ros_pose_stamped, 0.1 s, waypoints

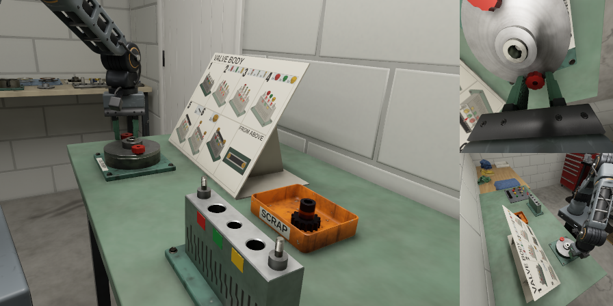R 471 285 64, 0 -1 -100, -93 38 0, 33. Camera 154 -492 297, 62 72 -33, 77 -64 4
pose: {position: {x: 0.4713, y: 0.2853, z: 0.0638}, orientation: {x: 0.559, y: -0.829, z: 0.004, w: 0.002}}
gripper: {position: 0.0333}

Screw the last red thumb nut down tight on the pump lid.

pose: {position: {x: 0.4628, y: 0.2846, z: 0.0638}, orientation: {x: 0.881, y: -0.474, z: 0.000, w: 0.004}}
